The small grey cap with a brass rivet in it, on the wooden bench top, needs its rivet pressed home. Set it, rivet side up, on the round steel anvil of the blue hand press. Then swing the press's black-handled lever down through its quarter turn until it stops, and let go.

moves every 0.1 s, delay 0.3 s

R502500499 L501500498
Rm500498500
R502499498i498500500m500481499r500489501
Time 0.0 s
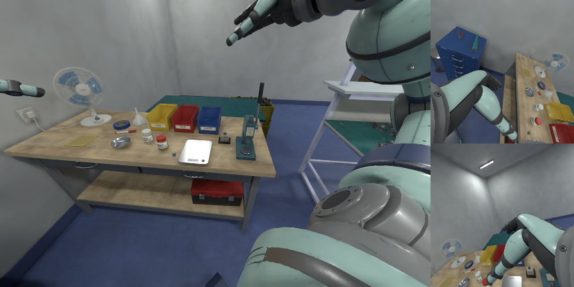C536 R511497353422551535523470593096t515488623i521606624m504606625r487607622e612529317 L418523305514557581591461512096t515512623i521394624m504394625r487393622e381513214

Ri496500500m500456485r500458494
Ri495500500m502445462r502436467
Rm502458456r503449447
Ri498500500m502482468r502477457
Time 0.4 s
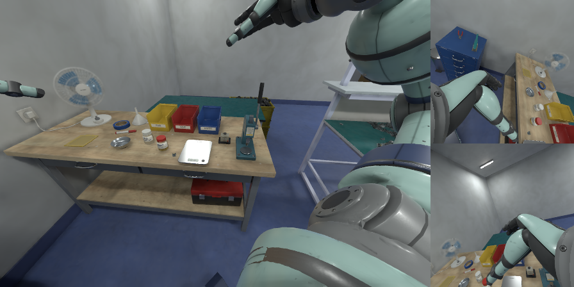C536 R511497353422551535523470593092t515488623i519606624m504585623r487591622e612529317 L418523305514557581591461512096t515512623i521394624m504394625r487393622e381513214

Rr501496479
Rm500499494r500499493
Rm500500496r500500495
R502501499r500501496 L501501499
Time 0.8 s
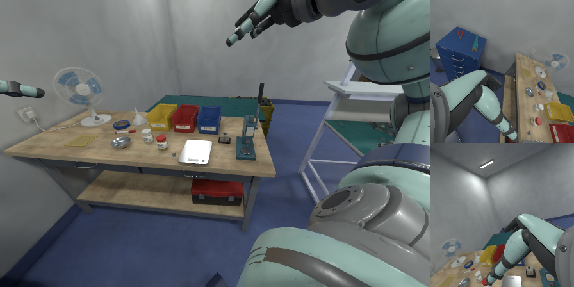C536 R512497353422551535523470593072t515488623i516605624m506544579r490540572e612529317 L418523305514557581591461512096t515512623i521394624m504394625r487393622e381513214

R502507499e499499499 L501506499e499513503
R502515498e499507498 L501514499e499521503
R501522498e499514498 L502522499e499528503
R502525499e499517500 L502525499e499530503
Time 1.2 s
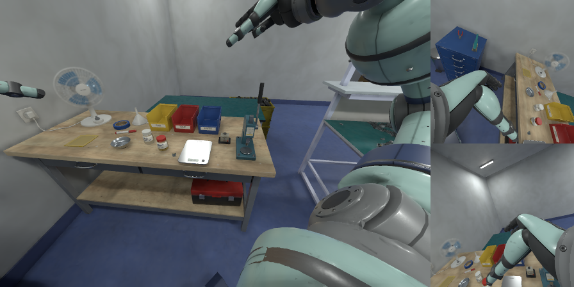C536 R512498353422551536523470593072t515488623i516605624m506544575r490540566e612530317 L418523305514557581591461512096t515512623i521394624m504394625r487393622e381513214

R502526499e499519500 L501525499e498530503
R502524499e499517500 L501523499e498529503
R502521498e500513498 L501521499e499527503
R502520498e500512498 L502520498e499526503
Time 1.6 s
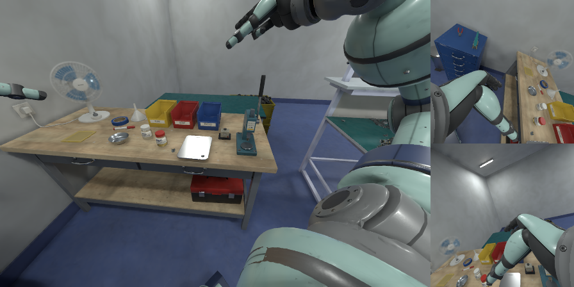C536 R511499353422551535522470593072t515488623i516605624m506544575r490540566e612531317 L418525305514557581591461512096t515512623i521394624m504394625r487393622e381513214

R502518498e500511498 L502518498e499525503
R502518499e500510498 L501518499e499525503
R502518499e500510498 L501518499e499525503
R502518499e500511498 L501518499e499524503
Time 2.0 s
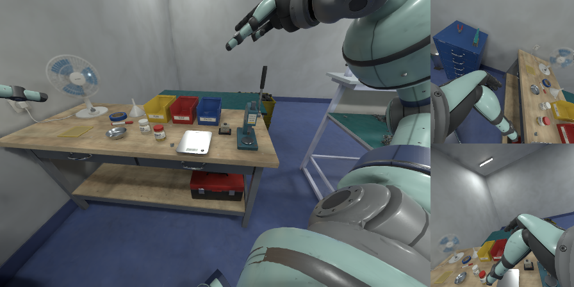C536 R511499353422551535523470593072t515488623i516605624m506544575r490540566e612530318 L418525305514557581591461512096t515512623i521394624m504394625r487393622e381513214

R502515498e500507497 L501515499e500522503
R502509498e500500495 L501508499e501517503
hold
L502499498
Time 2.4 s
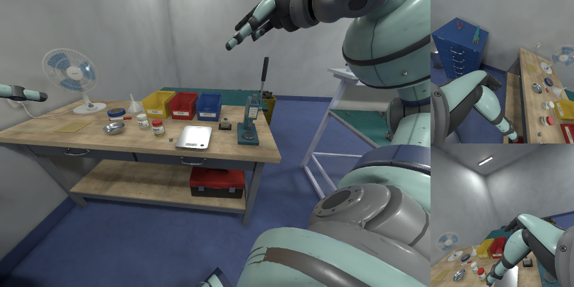C536 R511499353422551535523470593072t515488623i516605624m506544575r490540566e612530317 L417524305514557581591461512096t515512623i521394624m504394625r487393622e381514215

hold
R501500499
hold
R502502500t500503501i500497501
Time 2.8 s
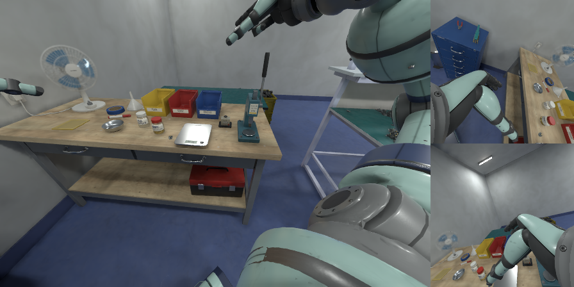C536 R511497353422551535523470593072t515488623i516605624m506544575r490540566e612529317 L417523305514557581591461512096t515512623i521394624m504394625r487393622e381513215

R503507502t500507502i500494502
R504517506t500510501i500491501
R505528512t500511501i500489501
R503537518t500510500i500489500
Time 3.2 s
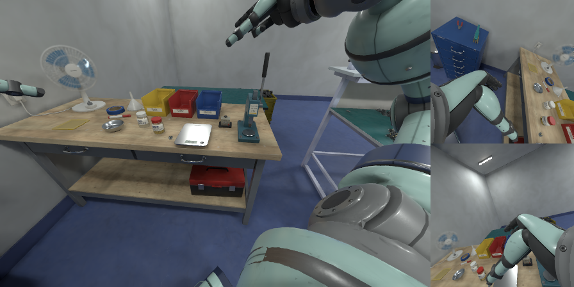C536 R511498354422551536523470593070t515489623i516604624m506544575r490540566e612529317 L417523305514557581591461512096t515512623i521394624m504394625r487393622e381513215

R499544521t499510500i499490500
R493547522t500510500i500490500 L501499499
R488546522t500510500i500490500e494533499
R484544522t500499500i500501500e498519496
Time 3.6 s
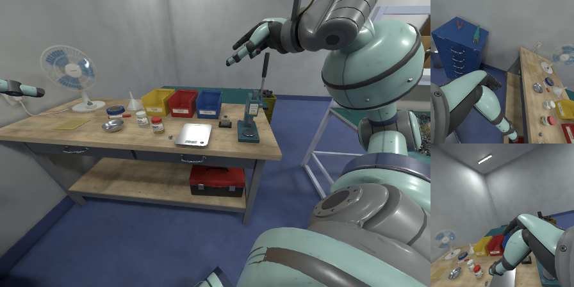C536 R512513361422551535522470593047t515504625i515589626m506544575r490540566e606552325 L417523305514557581591461512096t515512623i521394624m504394625r487393622e381513214

R480542521t500508499i500491499m500500498r500500499e497509499
R479536518499501499500t500498500i500498500m500499500r500500499e501491503
R483528514498503499500t500502500i500496500r500499500e500479507
R487522512497504498500t500500499i500499500m500500501r500500501e492486512
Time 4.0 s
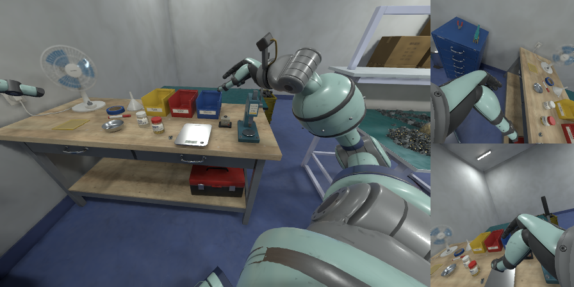C536 R505530370422551535522470593038t515510625i515583626m506544575r490540566e603565324 L417523305514557581591461512096t515512623i521394624m504394625r487393622e381513215

R486519511497504498500t501515498i501486498m500500498r500500499
R480521512495506497500t500501500i500501500m500501500r500501500
R474525514493508496500t500500501i500504500
R467529515491508495500t499495501m500500501r500500501
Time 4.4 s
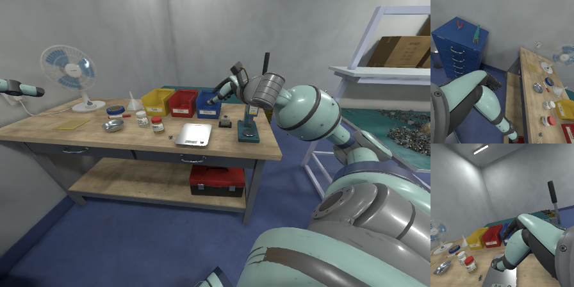C536 R497542377424554536525473593032t515513624i515577626m506543574r490540566e602562326 L417523305514557581591461512096t515512623i521394624m504394625r487393622e381513215

R463531516490509494500
R461530516490510493500
R459529516490511493500
R459529516491511493500
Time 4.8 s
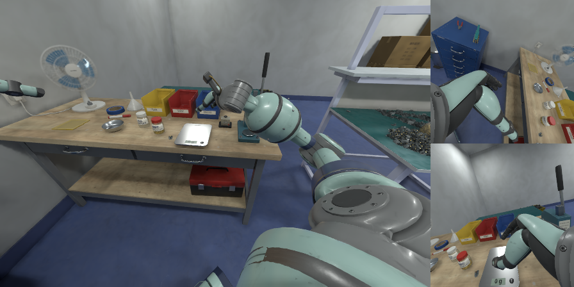C536 R483555384434564539536482592031t515515625i515578625m506544574r490540566e577573338 L417523305514557581591461512096t515512623i521394624m504394625r487393622e381513214

R459529517491511494500
R459529517490511494500
R459528517490511494500e437495499
R460529517490511494500e438490496
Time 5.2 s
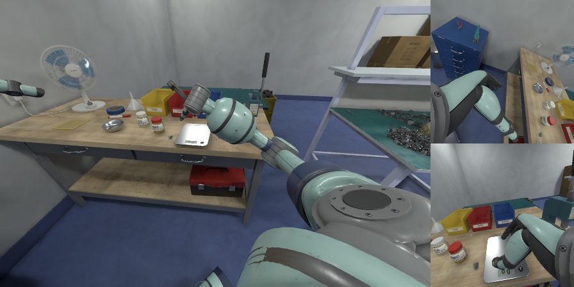C536 R468566391446575539547489587031t515515625i515579625m506543574r490540566e556577342 L417523305514557581591461512096t515512623i521394624m504394625r487393622e381513215

R462530517491510494500
R466530517491510494500
R472530516492509495500
R479529514493508496500
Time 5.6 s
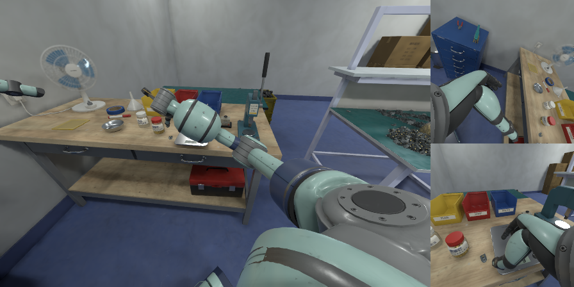C536 R449581400461586534561496579031t515515625i515579625m506543574r490540566e525574340 L417523305514557581591461512096t515512623i521394624m504394625r487393622e381513215

R489528512495506497500
R497524510497504499500
R503517507498502500500
R504509503
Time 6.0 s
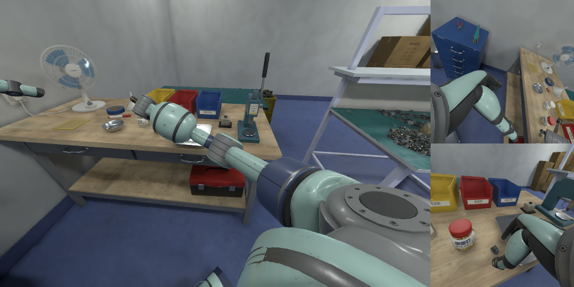C536 R439593406472592529570499571031t515515625i515579625m506543574r490540566e508569335 L418523305514557581591461512096t515512623i521394624m504394625r487393622e381513215

R504504500
hold
hold
R502499498
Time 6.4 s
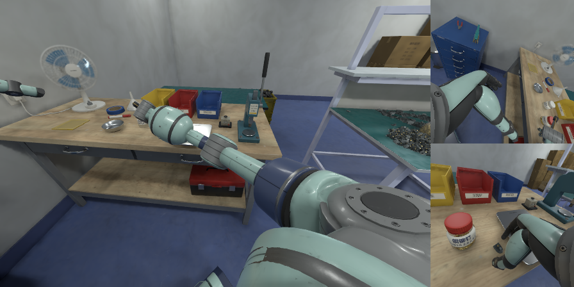C536 R439598408473592527571500570031t515515625i515579625m506543574r490540566e506569334 L418523305514557581591461512096t515512623i521394624m504394625r487393622e381513214

hold
hold
R503498497
hold
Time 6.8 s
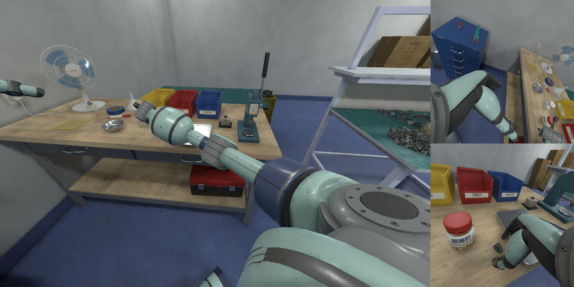C536 R439598408473592528571500570031t515515625i515579625m506543574r490540566e506569334 L417523305514557581591461512096t515512623i521394624m504394625r487393622e381513214

hold
hold
Rt500505500i499498500
R502501499500501500500t500506500i499495500
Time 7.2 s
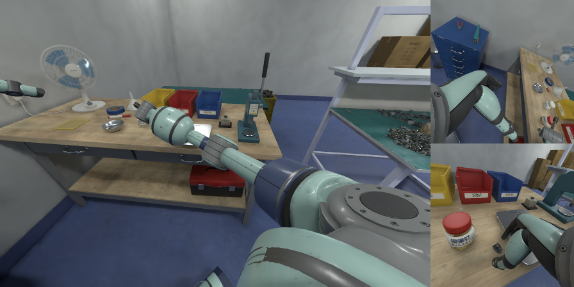C536 R439598408473592528571500570031t515515625i515579625m506543574r490540566e507569335 L417523305514557581591461512096t515512623i521394624m504394625r487393622e381513214

R502502500i500495500
R502503501500501500500t500501500i500499500
R503503501500501499500t501510498i501491499m500500499r500500499
R503504500499502499500t500501500i500498500m500501500r500500499
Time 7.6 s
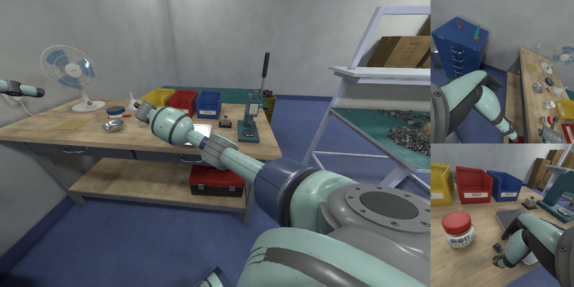C536 R439599409473592528572500569025t515519625i515576625m506543574r490540566e506569335 L417523305514557581591461512096t515512623i521394624m504394625r487393622e381513214

R503504500t500506499i500494499m500500499
R503503500500501500500t500496500i500502500m500500501r500500501
R504503500500501500500t500497500r500500501
R503503499499502500500
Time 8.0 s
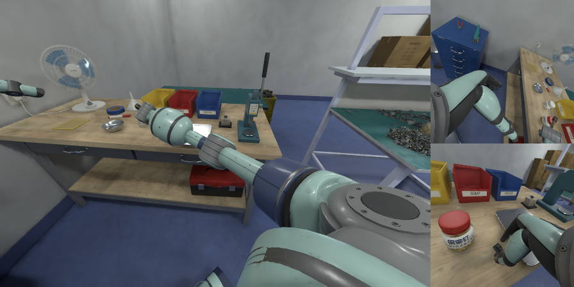C536 R440601410475593527573500568018t515524624i515571625m506544574r490540565e504568334 L417523305514557581591461512096t515512623i521394624m504394625r487393622e381513215

R503503499
R504503499
R505505499
R505504499
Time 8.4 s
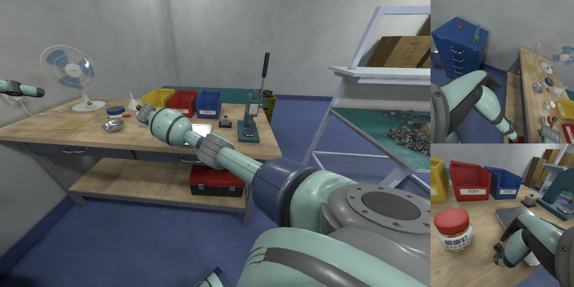C536 R440603411475593527575500566021t515522624i516572625m506543574r490540566e503568333 L417523305514557581591461512096t515512623i521394624m504394625r487393622e381513214

R504504499
R504503499
R504503499
R502498497 L501500499
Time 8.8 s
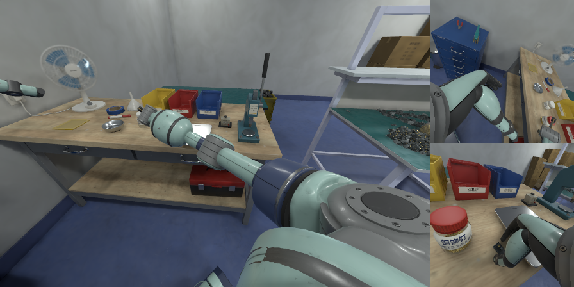C536 R441605412476593527575500566021t515522624i516572625m506543574r490540566e503569333 L417523305514557581591461512096t515512623i521394624m504394625r487393622e381513214

hold
hold
R503499497
hold
